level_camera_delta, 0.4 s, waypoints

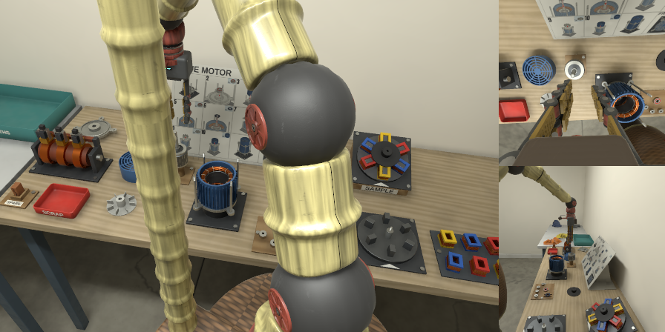R -172 570 847, 1 100 0, 99 -1 -17, 35. Base. Camera 1614, 3 66 75, 100 -4 0

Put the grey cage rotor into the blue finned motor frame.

R483509518501500501494 B500500500
